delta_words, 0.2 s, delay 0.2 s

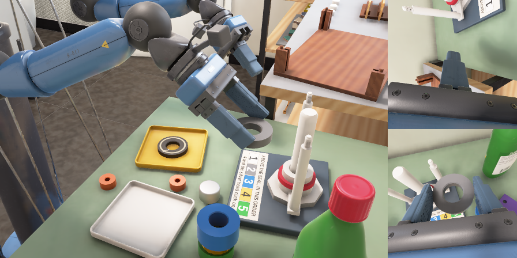R 88 345 491, 72 61 -33, -42 0 -91, 66. L 137 398 794, 54 56 -62, -37 83 42, 0. Base. Camera 1418, -1 58 81, 100 1 0

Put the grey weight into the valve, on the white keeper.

R right 84 up 24 away 54 ccw 7 close 6 L right 0 B500500500
